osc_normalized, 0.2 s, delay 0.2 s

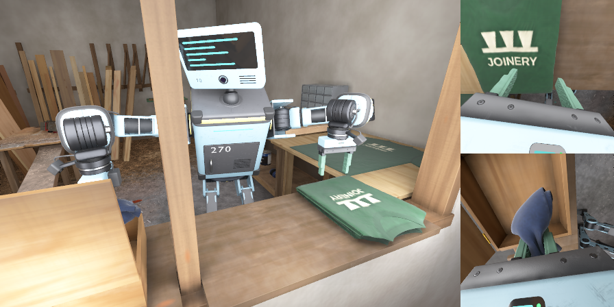R 602 -378 157, -1 1 -100, -99 -16 0, 22. L 446 310 148, 0 1 -100, -1 -100 -1, 78. Base. Camera 1113 -136 477, -93 12 -34, 14 99 -3

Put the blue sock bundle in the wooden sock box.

[0.069, -0.107, -0.001, -0.003, -0.004, 0.026, 0.62, 0.000, 0.000, 0.000, 0.000, 0.000, 0.000, -0.42, 0.000, 0.000, 0.000]
